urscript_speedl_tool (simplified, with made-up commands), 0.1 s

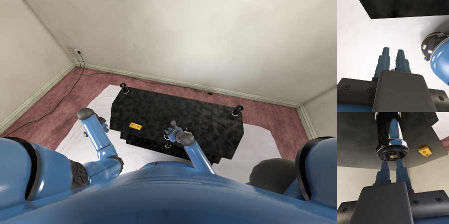R -1 760 306, -47 72 52, -74 1 -68, 16. L -450 755 311, 0 100 0, 89 0 -46, 16. Base. Head 0 59. Camera 1318, 0 85 52, 100 0 0

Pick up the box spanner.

right: speedl(in_tool([0.046, -0.099, -0.050, -0.03, 0.44, -0.31]), a=5)
right: rq_move(108)
left: speedl(in_tool([0.000, 0.000, 0.000, 0.00, 0.00, 0.00]), a=5)
left: rq_move(213)
set_base([0.000, 0.000, 0.00])
set_head([0.00, 0.00])
